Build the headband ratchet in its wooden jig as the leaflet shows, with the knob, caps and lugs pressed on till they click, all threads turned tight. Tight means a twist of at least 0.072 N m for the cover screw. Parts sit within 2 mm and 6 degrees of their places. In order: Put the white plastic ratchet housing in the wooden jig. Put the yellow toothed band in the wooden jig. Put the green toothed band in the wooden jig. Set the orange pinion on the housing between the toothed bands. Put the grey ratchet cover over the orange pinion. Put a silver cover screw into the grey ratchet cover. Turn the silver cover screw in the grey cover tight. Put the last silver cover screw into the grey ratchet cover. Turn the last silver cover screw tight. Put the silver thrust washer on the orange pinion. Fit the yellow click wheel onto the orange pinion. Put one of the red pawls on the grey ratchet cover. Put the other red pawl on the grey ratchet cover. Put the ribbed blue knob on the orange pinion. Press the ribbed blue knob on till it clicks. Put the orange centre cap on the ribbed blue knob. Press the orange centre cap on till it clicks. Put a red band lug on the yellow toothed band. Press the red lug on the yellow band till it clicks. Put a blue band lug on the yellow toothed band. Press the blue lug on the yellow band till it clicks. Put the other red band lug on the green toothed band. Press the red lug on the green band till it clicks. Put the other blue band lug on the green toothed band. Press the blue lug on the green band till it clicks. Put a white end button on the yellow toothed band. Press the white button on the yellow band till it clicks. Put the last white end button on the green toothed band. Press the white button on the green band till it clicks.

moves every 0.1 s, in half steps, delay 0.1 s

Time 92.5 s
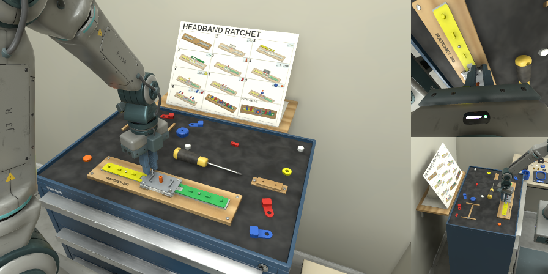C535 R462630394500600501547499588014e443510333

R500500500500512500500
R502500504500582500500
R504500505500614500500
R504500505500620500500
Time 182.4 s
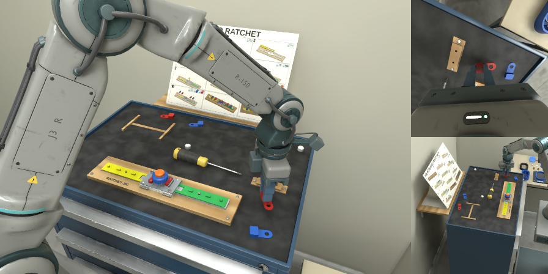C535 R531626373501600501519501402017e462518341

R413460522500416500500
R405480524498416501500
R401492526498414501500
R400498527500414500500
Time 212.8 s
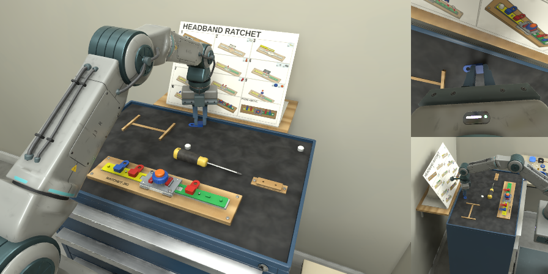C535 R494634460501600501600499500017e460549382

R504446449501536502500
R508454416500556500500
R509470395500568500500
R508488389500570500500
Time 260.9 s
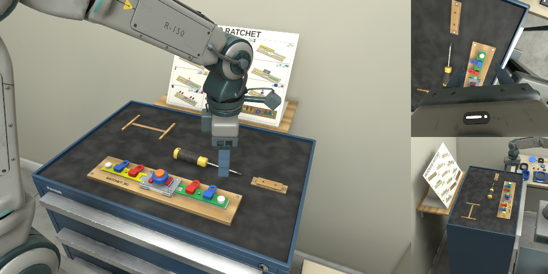C535 R508604372501600501496501400070e441509327

hold
hold
hold
hold
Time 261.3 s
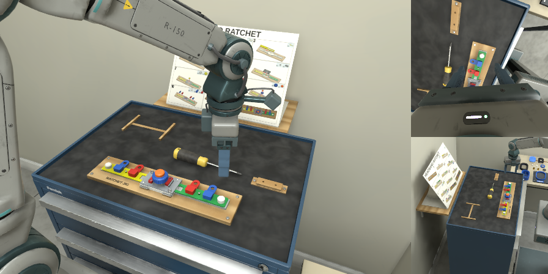C535 R508604372501600501496501400070e441509327

done
